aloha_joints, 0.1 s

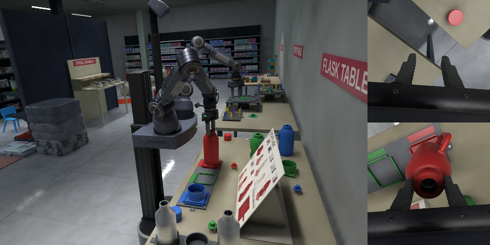R joints 15 39 50 132 -62 55 -81, 301 -92 216, 0 0 -100, 29 96 0, 48. L joints 29 13 3 101 -22 59 -70, 389 418 306, 0 0 -100, -82 -57 0, 41. Torso joints 584. Base. Camera 572 -1365 690, -30 90 -30, 95 30 -6
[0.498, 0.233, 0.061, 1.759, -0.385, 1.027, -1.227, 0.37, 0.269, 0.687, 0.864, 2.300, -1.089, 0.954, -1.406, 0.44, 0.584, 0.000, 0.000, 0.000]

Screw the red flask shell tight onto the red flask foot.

[0.498, 0.233, 0.061, 1.759, -0.385, 1.028, -1.226, 0.37, 0.266, 0.684, 0.855, 2.303, -1.091, 0.941, -1.369, 0.35, 0.584, 0.000, 0.000, 0.000]
